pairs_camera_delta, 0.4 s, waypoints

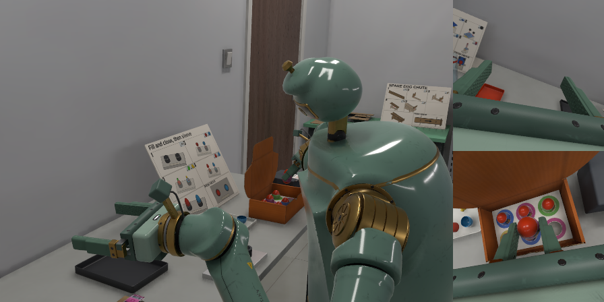R 218 89 1794, -58 71 40, 47 -10 87, 32. L -205 122 836, -93 -4 37, 36 -35 86, 110. Base. Camera 650, 2 -97 -24

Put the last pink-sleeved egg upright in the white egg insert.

R: position x=+23 y=+39 z=+43 rotation rx=+5.8 ry=-1.1 rz=-3.2 grip=-3 | L: position x=+0 y=+0 z=+0 rotation rx=+0.0 ry=-0.1 rz=+0.0 | base forward=+0 left=+1 turn_left=+0.0
